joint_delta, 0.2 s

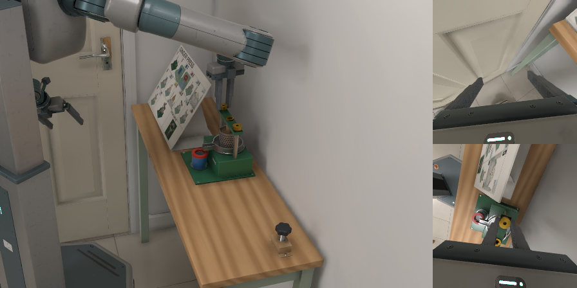R joints 65 57 -87 107 71 -77 166, 535 -348 207, 0 0 -100, 91 -41 0, 30. L joints -32 28 -23 114 -18 -48 -101, 317 284 -12, 58 6 -81, 47 -84 27, 128. Torso joints 930. Base. Camera -865 -1281 1059, 71 48 -52, 59 -81 5

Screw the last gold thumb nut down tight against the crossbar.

R499499501500500499509490 L500500500500500501500500 B500500500
